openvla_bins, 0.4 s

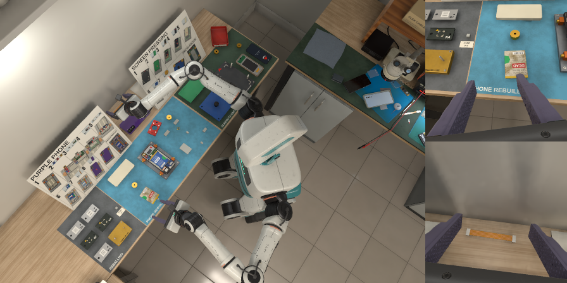R -480 -185 1762, -59 -18 79, 60 -75 28, 110. L -240 308 1580, -64 -4 76, 41 -86 30, 67. Base. Camera 2499, 8 -30 -95

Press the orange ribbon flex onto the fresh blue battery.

121 135 150 128 128 129 219 128 128 128 128 128 128 133 128 128 128
